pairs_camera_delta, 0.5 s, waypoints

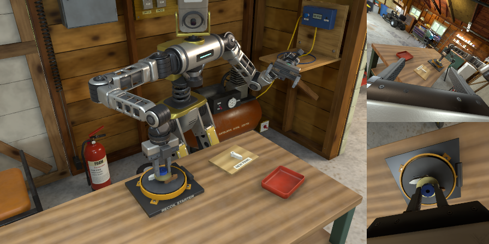R -70 163 1077, 3 87 49, 85 -28 45, 30. L 407 -182 1345, -45 51 -74, -87 -45 21, 110. Base. Camera 745, -4 -87 -49

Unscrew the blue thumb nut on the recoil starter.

R: position x=+0 y=-1 z=+0 rotation rx=+0.3 ry=+9.6 rz=+5.3 grip=+10 | L: position x=+0 y=+0 z=+0 | base forward=+0 left=+0 turn_left=+0.0
